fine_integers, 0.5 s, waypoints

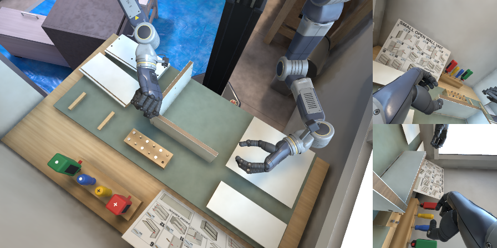R 552 -159 209, 79 -22 -57, 40 89 21, 14, tips 17 26 107, 17 67 108, 6 43 74, -10 40 66, -21 39 60. L 538 183 200, 7 -94 -34, -100 -7 -1, 34, tips 15 -22 124, 21 -70 125, 4 -72 125, -13 -72 122, -28 -73 109. Base. Camera 762 39 840, -35 -7 -93, -38 92 7
55155,-15872,20944,5748,20961,-76,1413,1698,2593,10659,1725,6681,10761,648,4332,7439,-1002,4024,6592,-2121,3883,5971,53779,18318,19988,15172,-14229,10747,3401,1523,-2205,12414,2092,-7038,12524,413,-7174,12505,-1253,-7161,12151,-2789,-7334,10944,0,0,0

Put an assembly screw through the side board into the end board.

57063,-12695,20181,9297,23220,11,1227,1698,2693,10659,1745,6420,10666,650,4328,7473,-1011,4032,6579,-2136,3946,6010,53771,18310,19988,15167,-14233,10746,3341,1453,-2223,12462,2090,-7095,12504,413,-7070,12579,-1256,-7146,12154,-2760,-7324,10940,-2,-4,-1
